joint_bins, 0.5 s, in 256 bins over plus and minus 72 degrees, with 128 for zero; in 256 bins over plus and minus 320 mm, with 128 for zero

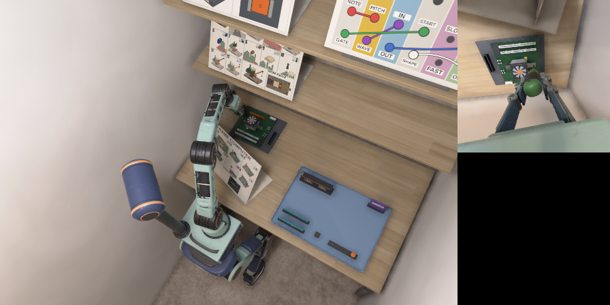R joints -12 24 11 85 -9 59 -163, 579 185 196, 22 2 -97, -15 99 -2, 31. Torso joints 261. Base. Camera -117 -563 1800, 26 37 -89, 52 -83 -19

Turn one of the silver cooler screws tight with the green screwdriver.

128 124 129 130 129 129 128 45 128 128 128 128
